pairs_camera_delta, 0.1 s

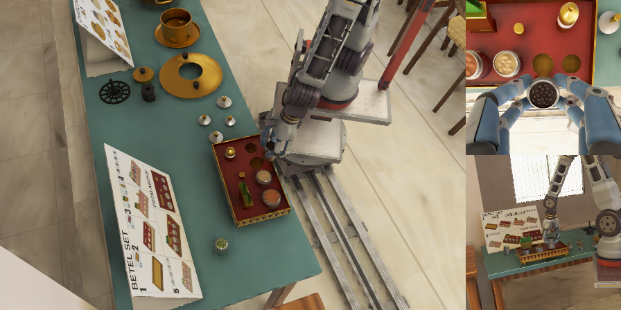R 124 -22 1192, -28 59 76, -29 -81 51, 28, tips 19 -22 146, 18 22 146, -18 21 146, -18 -21 146. Base. Camera 1105, 3 -54 -84

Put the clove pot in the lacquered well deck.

position x=-13 y=+3 z=-1 rotation rx=+0.4 ry=+0.5 rz=-0.3 grip=-15 thumb thumb_x=-1 thumb_y=+9 thumb_z=-3 index index_x=+0 index_y=-14 index_z=-4 middle middle_x=+0 middle_y=-13 middle_z=-4 ring ring_x=+0 ring_y=+15 ring_z=-5 | base forward=+0 left=+0 turn_left=+0.0
